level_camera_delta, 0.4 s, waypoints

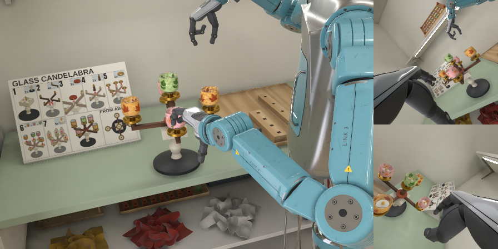R 25 398 1437, -1 100 1, -100 0 -10, 24, tips 15 19 124, 15 74 125, 6 43 74. L -33 508 961, -30 83 48, 44 56 -70, 96, tips 15 12 123, 21 -106 124, 4 -106 125. Base. Camera 763, -3 44 90, 100 8 0

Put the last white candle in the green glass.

R511500515500500499500t500500500i499499500m500500500 L499500500500500500500 B500500500
